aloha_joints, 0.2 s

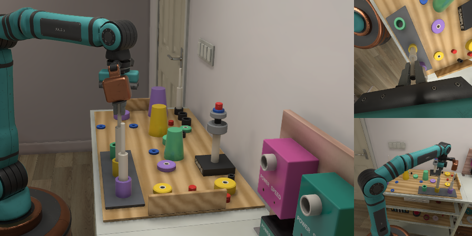R joints 12 0 90 0 90 60, 644 -127 1053, 0 0 -100, 95 31 0, 11. Base. Camera 1163 -1150 1436, -29 90 -33, 95 32 4
[0.214, 0.000, 1.571, -0.001, 1.567, 1.042, 0.10, 0.000, 0.000, 0.000]

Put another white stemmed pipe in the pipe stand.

[0.216, -0.002, 1.622, 0.001, 1.518, 1.041, 0.06, 0.000, 0.000, 0.000]
